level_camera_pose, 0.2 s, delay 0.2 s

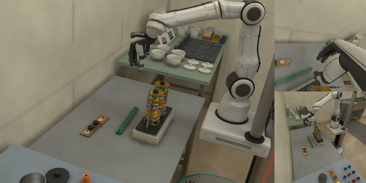R 55 608 1501, 1 100 0, -40 0 92, 46, tips 21 32 176, 34 100 178, 9 100 178, -14 57 94, -30 56 84. Base. Camera 1688, 4 45 89, 100 -9 0
R514652625501600500460500592046t500500500i500500500m500500500r500500500l500500500 B500500500

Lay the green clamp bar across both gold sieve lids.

Rr500500499 B526487500
